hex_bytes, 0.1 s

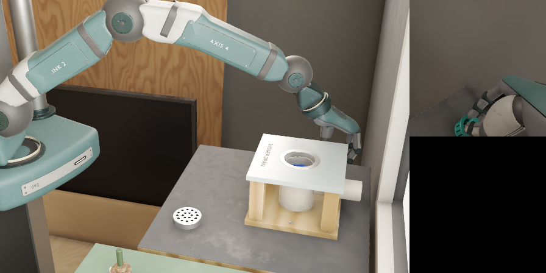R 295 600 1044, 0 100 0, 100 0 -2, 6, tips 15 37 124, 21 57 125, 4 58 126. Camera 645, 0 46 89, 100 0 0

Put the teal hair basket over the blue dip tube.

802804754800800800FFF800800800800800800800800800
